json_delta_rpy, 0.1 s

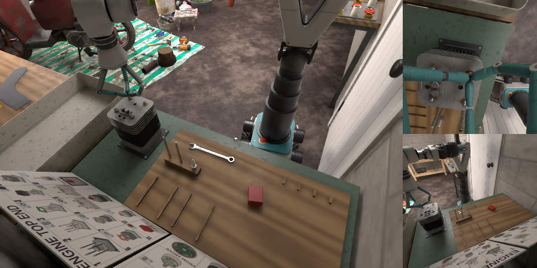R 458 -521 161, 0 -1 -100, -86 51 -1, 7, tips 0 -8 167, 10 5 167, -9 4 167. Base. Camera 905 -74 662, -57 -25 -78, -32 94 -7

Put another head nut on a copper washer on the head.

{"arm": {"grip": 0.00}}
